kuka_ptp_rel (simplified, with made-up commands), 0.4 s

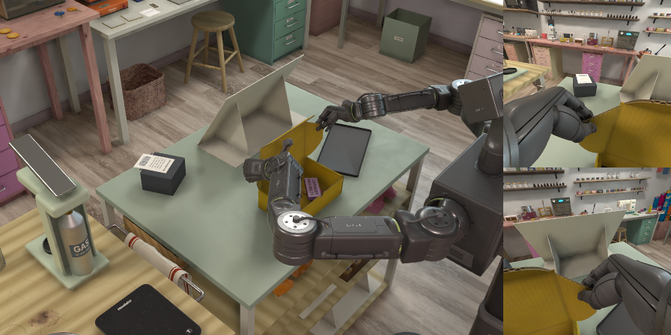R joints 84 48 -88 106 38 -56 122, 631 -130 989, 38 59 -71, 84 -54 0, 0, tips 12 33 104, 18 42 106, 3 43 105, -11 43 102, -24 40 92. L joints 95 53 -101 106 42 -47 124, 630 166 989, 38 -59 -71, -84 -54 0, 0, tips 13 -33 104, 19 -43 105, 3 -43 105, -10 -43 102, -23 -40 91. Torso joints 677. Base. Camera -224 1139 2027, 52 -58 -62, -74 -68 1

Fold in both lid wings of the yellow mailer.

R: PTP_REL {A1 2.14, A2 -6.79, A3 -2.35, A4 1.57, A5 -3.47, A6 -18.29, A7 15.44}
L: PTP_REL {A1 0.08, A2 -6.16, A3 0.34, A4 3.08, A5 -3.82, A6 -19.59, A7 15.37}
SET_torso({t1 -1.9})
